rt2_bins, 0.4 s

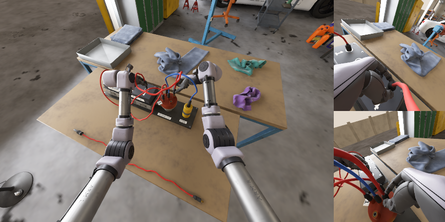R 683 -54 185, -39 63 -67, 92 34 -21, 3, tips 15 33 124, 21 57 125, 5 45 63, -12 43 56, -28 40 51. L 739 140 192, 18 -72 -67, -83 -48 29, 5, tips 8 -31 124, 21 -58 125, 5 -45 63, -12 -43 56, -28 -40 51. Base. Head 0 59. Camera 228 0 697, 51 0 -86, 0 -100 0

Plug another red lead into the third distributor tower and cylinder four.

0 128 128 126 124 122 128 255 128 128 128 128 128 128 128 128 128 128 128 128 128 128 128 129 127 128 137 146 128 255 128 128 128 128 128 128 128 128 128 128 128 128 128 128 128 128 128 128 128 128
